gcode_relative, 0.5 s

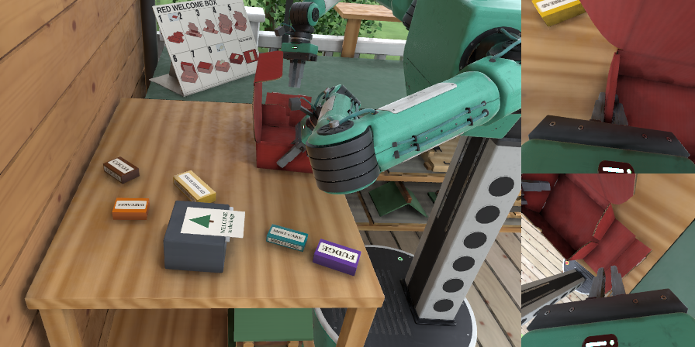R 420 -261 109, 5 38 -92, 74 -63 -23, 12. L 464 73 29, 57 -3 -82, -6 -100 0, 12. Base. Camera 571 1011 605, -5 -83 -55, -100 0 8

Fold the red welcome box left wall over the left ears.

T1 G91 G1 X2.9 Y-33.4 Z-5.1 A7.1 B10.6 C-21.8 S8.0
T2 G91 G1 X0.2 Y-0.2 Z-0.4 A0.2 B0.1 C0.1 S10.8
